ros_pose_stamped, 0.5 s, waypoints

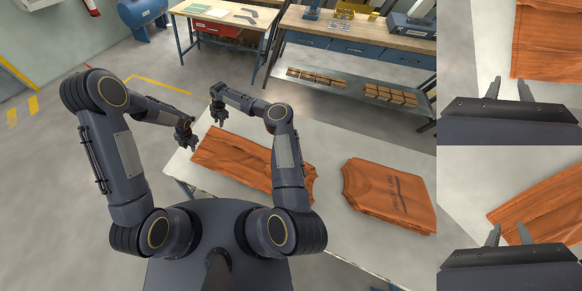R 620 -2 903, -1 0 -100, -79 -62 1, 37. L 454 155 891, 0 0 -100, -43 -90 0, 37. Base. Head 0 58. Camera 43 1 1579, 53 0 -85, 0 -100 0
right_pose: {position: {x: 0.6202, y: -0.0025, z: 0.9030}, orientation: {x: 0.899, y: -0.438, z: -0.003, w: 0.003}}
right_gripper: {position: 0.0369}
left_pose: {position: {x: 0.4542, y: 0.1550, z: 0.8910}, orientation: {x: 0.976, y: -0.218, z: 0.001, w: 0.002}}
left_gripper: {position: 0.0369}
base: {forward: 0.0000, left: 0.0000, turn_left: 0.000}
head: {pan: 0.001, tilt: 1.011}

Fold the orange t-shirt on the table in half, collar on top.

right_pose: {position: {x: 0.6449, y: 0.0470, z: 0.8624}, orientation: {x: 0.976, y: -0.217, z: -0.003, w: 0.005}}
left_pose: {position: {x: 0.4493, y: 0.1386, z: 0.8614}, orientation: {x: 0.976, y: -0.219, z: 0.000, w: 0.002}}
head: {pan: -0.001, tilt: 1.011}
